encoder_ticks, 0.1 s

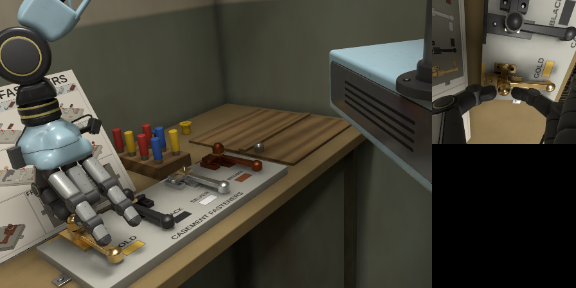R joints -44 59 41 98 -48 47 -122, 251 647 61, -5 -5 -100, -64 -76 7, 25, tips 0 -25 158, 30 122 159, 0 23 160, -30 123 158. Torso joints 622. Base. Camera -372 403 401, 94 -1 -35, -6 -99 -11
1548,2715,2520,3161,1501,2585,663,25,0,-25,158,30,122,159,0,23,160,-30,123,158,622,0,0,2048

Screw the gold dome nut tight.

1587,2758,2599,3160,1403,2651,445,17,0,-21,158,30,124,157,0,18,159,-30,125,157,621,0,0,2048
